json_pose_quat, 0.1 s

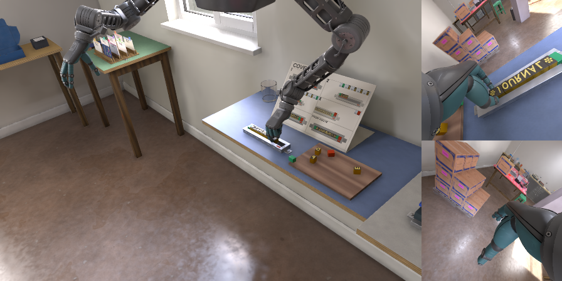R 583 -254 430, 0 0 -100, 100 0 0, 96, tips 15 -12 123, 21 106 124, 4 106 125, -13 107 122. L 55 223 27, -1 0 -100, -99 16 1, 11, tips 15 -28 124, 15 -63 125, 7 -45 63, -10 -43 56. Base. Camera 1063 957 891, -54 -63 -56, -68 72 -14
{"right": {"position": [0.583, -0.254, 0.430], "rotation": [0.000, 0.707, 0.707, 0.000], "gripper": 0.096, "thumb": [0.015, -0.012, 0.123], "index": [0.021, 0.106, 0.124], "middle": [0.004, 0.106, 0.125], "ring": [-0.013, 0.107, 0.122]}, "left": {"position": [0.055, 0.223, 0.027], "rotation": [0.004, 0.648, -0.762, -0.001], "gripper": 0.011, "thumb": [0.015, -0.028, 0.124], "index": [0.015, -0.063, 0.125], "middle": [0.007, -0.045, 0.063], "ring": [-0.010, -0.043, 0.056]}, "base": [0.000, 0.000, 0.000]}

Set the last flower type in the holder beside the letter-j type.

{"left": {"position": [0.055, 0.223, 0.028], "gripper": 0.013, "thumb": [0.015, -0.025, 0.124], "index": [0.015, -0.066, 0.125]}}
